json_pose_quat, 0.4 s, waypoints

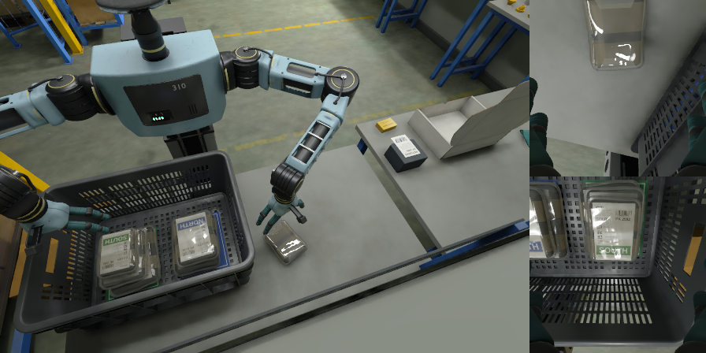R 372 -309 346, 0 0 -100, 0 -100 0, 112, tips 19 -80 123, 19 79 123, -19 79 123, -19 -79 122. L 425 242 210, -1 0 -100, 33 -94 0, 112, tips 18 76 125, 19 -76 125, -19 -76 126, -19 76 125. Base. Camera 722 80 966, -51 17 -84, 30 95 2
{"right": {"position": [0.372, -0.309, 0.346], "rotation": [0.000, -1.000, 0.001, -0.001], "gripper": 0.112, "thumb": [0.019, -0.080, 0.123], "index": [0.019, 0.079, 0.123], "middle": [-0.019, 0.079, 0.123], "ring": [-0.019, -0.079, 0.122]}, "left": {"position": [0.425, 0.242, 0.210], "rotation": [0.000, -0.986, -0.168, 0.005], "gripper": 0.112, "thumb": [0.018, 0.076, 0.125], "index": [0.019, -0.076, 0.125], "middle": [-0.019, -0.076, 0.126], "ring": [-0.019, 0.076, 0.125]}, "base": [0.000, 0.000, 0.000]}

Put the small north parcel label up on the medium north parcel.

{"right": {"rotation": [0.001, -1.000, 0.001, -0.001], "index": [0.019, 0.080, 0.122], "ring": [-0.019, -0.079, 0.123]}, "left": {"position": [0.428, 0.242, 0.024], "rotation": [-0.001, -0.980, -0.200, 0.000], "index": [0.019, -0.075, 0.126]}}
